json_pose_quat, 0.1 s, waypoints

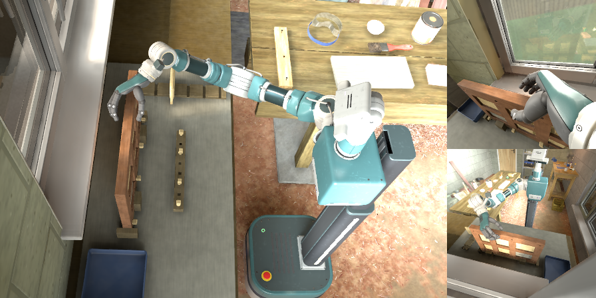R 711 -148 341, 1 74 -67, 99 7 10, 53, tips 15 13 124, 21 81 125, 4 81 125, -13 82 122, -27 84 109. Base. Camera 559 686 1615, -10 -49 -86, -99 3 10
{"arm": {"position": [0.711, -0.148, 0.341], "rotation": [0.264, -0.608, -0.683, -0.309], "gripper": 0.053, "thumb": [0.015, 0.013, 0.124], "index": [0.021, 0.081, 0.125], "middle": [0.004, 0.081, 0.125], "ring": [-0.013, 0.082, 0.122], "little": [-0.027, 0.084, 0.109]}, "base": [0.000, 0.000, 0.000]}

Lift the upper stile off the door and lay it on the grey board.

{"arm": {"position": [0.709, -0.147, 0.324], "gripper": 0.043, "thumb": [0.015, 0.018, 0.124], "index": [0.021, 0.076, 0.125], "middle": [0.004, 0.076, 0.125], "ring": [-0.013, 0.077, 0.122], "little": [-0.027, 0.080, 0.109]}}
